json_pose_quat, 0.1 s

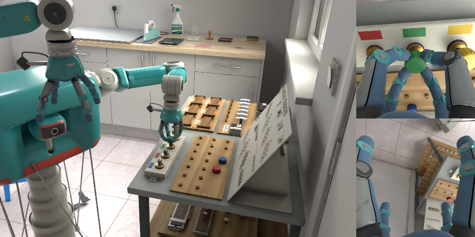R 438 -87 1157, 0 0 -100, 0 100 0, 126, tips 0 -73 123, 72 0 123, 0 72 123, -72 0 123. L 342 360 868, -1 -1 -100, -93 38 1, 24, tips 0 19 123, 19 0 123, 0 -19 122, -19 0 122. Base. Camera 1072 -431 1450, -60 68 -42, 75 67 2
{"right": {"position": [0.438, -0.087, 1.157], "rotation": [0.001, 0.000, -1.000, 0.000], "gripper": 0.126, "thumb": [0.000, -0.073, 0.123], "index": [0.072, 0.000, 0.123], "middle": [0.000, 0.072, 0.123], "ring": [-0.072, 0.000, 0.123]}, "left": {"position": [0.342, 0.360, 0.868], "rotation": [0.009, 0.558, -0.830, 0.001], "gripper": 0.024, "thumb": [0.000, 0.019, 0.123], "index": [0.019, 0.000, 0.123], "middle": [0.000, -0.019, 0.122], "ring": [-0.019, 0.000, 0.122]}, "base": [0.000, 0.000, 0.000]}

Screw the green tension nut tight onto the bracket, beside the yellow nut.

{"right": {"position": [0.438, -0.088, 1.156]}, "left": {"position": [0.343, 0.360, 0.869], "rotation": [0.006, 0.437, -0.899, 0.002], "gripper": 0.009, "thumb": [0.000, 0.012, 0.120], "index": [0.011, 0.000, 0.119], "middle": [0.000, -0.011, 0.119], "ring": [-0.010, 0.000, 0.119]}}
